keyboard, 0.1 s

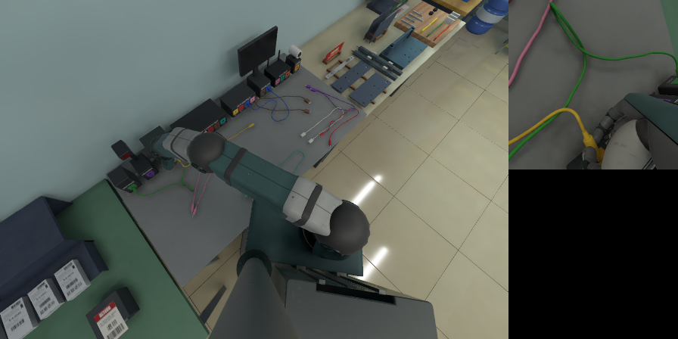R -376 871 398, 11 77 63, -56 57 -60, 2, tips 18 34 107, 19 57 108, 6 45 62. Base. Head 9 69. Camera 903, 0 93 36, 100 0 0

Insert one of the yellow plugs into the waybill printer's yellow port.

> x2
